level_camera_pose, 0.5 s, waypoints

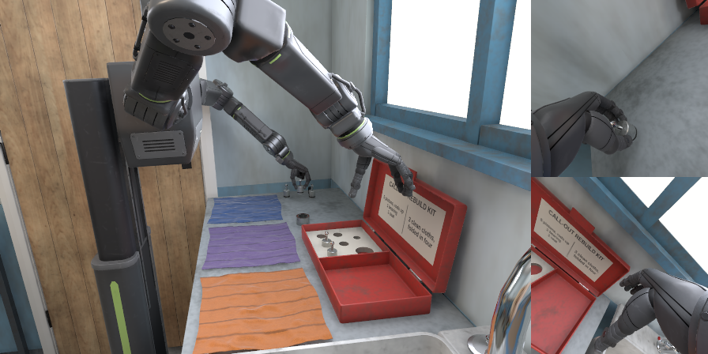R 206 229 643, 0 100 0, 100 0 10, 81, tips 13 -10 103, 18 89 104, 3 90 105, -11 90 102, -24 88 86. L 118 443 1341, 0 100 0, -99 0 -10, 19, tips 13 -23 104, 20 -55 105, 5 -55 105, -9 -36 47, -18 -35 43. Base. Camera 514, -1 28 96, 100 5 0
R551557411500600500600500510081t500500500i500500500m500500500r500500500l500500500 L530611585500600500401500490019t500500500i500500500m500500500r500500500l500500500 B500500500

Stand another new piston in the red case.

L531603568500600500400500490004t501483495i499507498m500510496r499500500
